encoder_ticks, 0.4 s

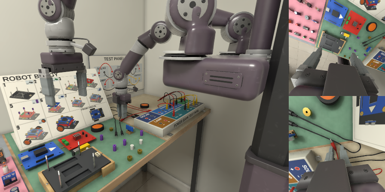R joints -33 72 27 42 0 39 -61, 481 86 29, 0 0 -100, 100 9 0, 22. L joints 41 10 40 103 0 26 -23, 309 401 233, 1 0 -100, 30 -95 0, 94. Torso joints 829. Base. Camera -158 550 358, 68 -68 -27, -70 -71 1
1671,2870,2355,2521,2044,2494,1349,22,2509,2158,2509,3221,2052,2347,1782,94,829,0,0,2048

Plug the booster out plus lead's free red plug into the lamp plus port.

1670,2912,2335,2493,2045,2501,1259,22,2509,2161,2508,3219,2051,2348,1784,94,829,0,0,2048
